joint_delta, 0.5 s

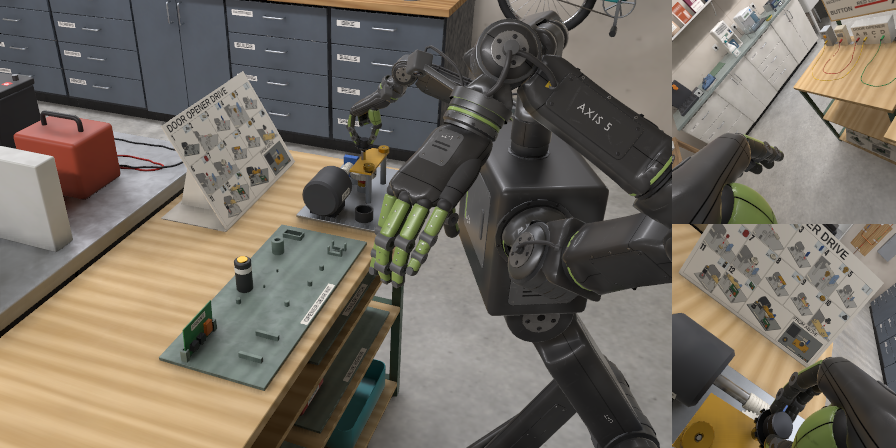R joints 116 125 -96 102 78 -71 1, 239 -652 161, 0 1 -100, 91 -42 0, 17, tips 15 31 124, 24 63 125, 6 64 125, -10 43 56, -22 42 51. L joints 28 130 19 104 111 -102 54, 269 415 509, 0 1 -100, -77 -64 -1, 96, tips 15 12 123, 21 -106 124, 4 -106 125, -13 -107 122, -28 -104 102. Torso joints 449. Base. Camera 385 1085 939, -3 -86 -51, -100 5 -1

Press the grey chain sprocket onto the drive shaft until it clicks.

R500505481500496520500485t502526490i498486495m500486494r500499500l501500500 B500500500
